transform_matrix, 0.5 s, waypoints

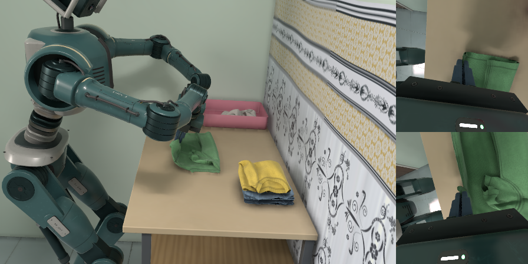R 390 20 75, -23 39 -89, 96 -5 -26, 3. L 409 217 51, -29 23 -93, 95 -5 -30, 3. Base. Camera 340 -1358 646, 8 93 -37, 100 -6 6
right matrix: 0.142 0.964 -0.225 0.390 0.920 -0.045 0.389 0.020 0.364 -0.262 -0.893 0.075; gripper: 0.003
left matrix: 0.116 0.951 -0.286 0.409 0.972 -0.050 0.230 0.217 0.204 -0.305 -0.930 0.051; gripper: 0.003
base: 0.000 0.000 0.000

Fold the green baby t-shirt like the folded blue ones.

right matrix: 0.199 0.909 -0.366 0.421 0.917 -0.041 0.397 0.018 0.346 -0.414 -0.842 0.071; gripper: 0.000
left matrix: 0.144 0.873 -0.465 0.430 0.975 -0.045 0.218 0.215 0.169 -0.485 -0.858 0.048; gripper: 0.000
